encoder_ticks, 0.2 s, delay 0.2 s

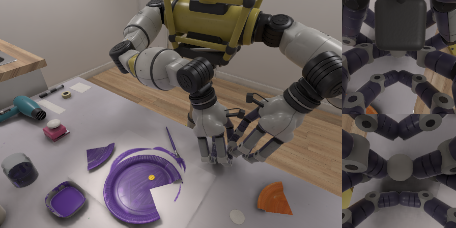R joints 78 -12 -71 65 -100 82 -117, 656 347 21, -7 41 -91, 98 17 0, 18, tips 30 -21 210, 29 22 209, -29 10 209, -29 -10 209. L joints 64 62 -48 109 -81 92 -126, 647 395 84, 7 -40 -92, -98 -18 0, 23, tips 29 22 234, 29 -26 234, -29 -10 233, -29 8 233. Torso joints 467. Camera 1199 421 610, -69 -38 -61, -50 86 2
2933,1914,1244,2788,909,2982,712,18,30,-21,210,29,22,209,-29,10,209,-29,-10,209,2775,2755,1501,3289,1121,3092,619,23,29,22,234,29,-26,234,-29,-10,233,-29,8,233,467

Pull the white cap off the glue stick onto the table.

2932,1913,1241,2786,908,2983,711,3,29,0,198,29,-9,191,-29,-18,190,-29,18,190,2795,2751,1511,3284,1137,3112,626,8,29,-9,218,29,20,210,-29,33,206,-29,-37,205,467
